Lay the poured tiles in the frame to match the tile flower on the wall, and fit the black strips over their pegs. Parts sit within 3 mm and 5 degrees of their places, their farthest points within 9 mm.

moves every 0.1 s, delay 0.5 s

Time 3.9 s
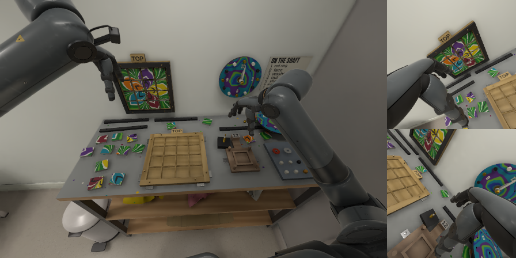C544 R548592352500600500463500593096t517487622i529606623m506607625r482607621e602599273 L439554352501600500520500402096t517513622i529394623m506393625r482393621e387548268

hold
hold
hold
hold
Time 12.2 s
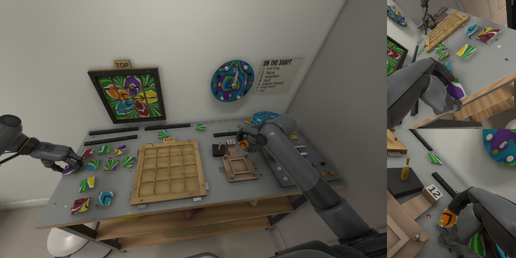C544 R564633360500600500465500594060t516508624i527585625m506585625r487540567e601608256 L371632328501600500402501480045t517484623i526422624m506422624r487460564e379577246

L549493511500481499500e497498486
L549496511500481499500
L549497511500480500500t501489499r500499498
L549498511500480500500
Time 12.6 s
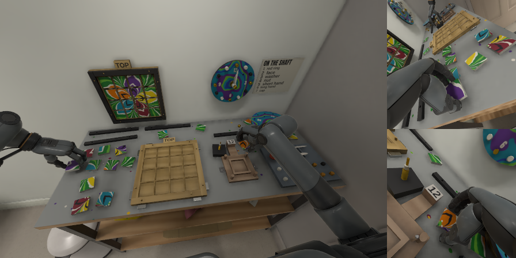C544 R564633360500600500465500594060t516509624i527585625m506585625r487540567e601608256 L382625330500600500406500466044t516484624i526423625m506423624r487460561e377576239

Rt501503500 L548499511501481500500
L548499512501481500500r500498499
L548499512500481500500
L549499512500480500500
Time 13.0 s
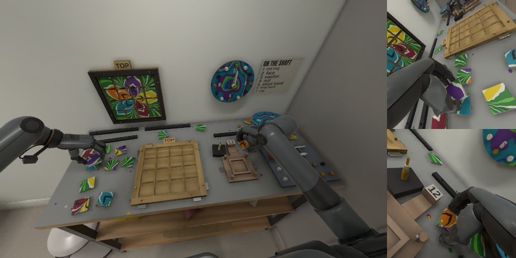C544 R564633360500600500465500594060t517509624i527585625m506585625r487540567e601608256 L403623335500600500420500440044t516484624i526423625m506423624r487460558e376576235

L549500512501480500500
L548501511501481501500
L548501511500480501500
L548501512500480500500
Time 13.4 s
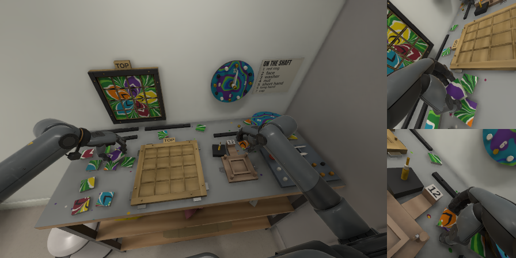C544 R564633360500600500465500594059t517509624i527585625m506585625r487540567e601608256 L424622340500600500440500420044t516484624i526423625m506423624r486458556e378580239

L548501512501480500500
L548501512501481500500
L546502511500482500500
L542503510500483501500
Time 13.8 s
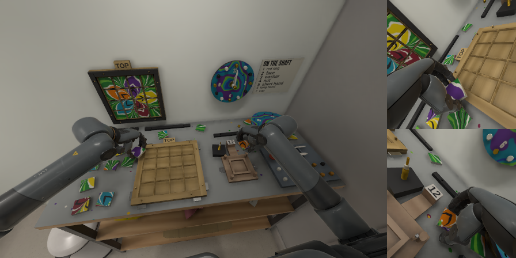C544 R564633360500600500465500593059t517509623i527585625m506585625r487540567e601608256 L442622344499600500462500407044t516484624i526423625m506423624r486457556e384588247

L531504507501488501500
L519504505501493500500
Rt499503501 L508503502
L503501501500499500500
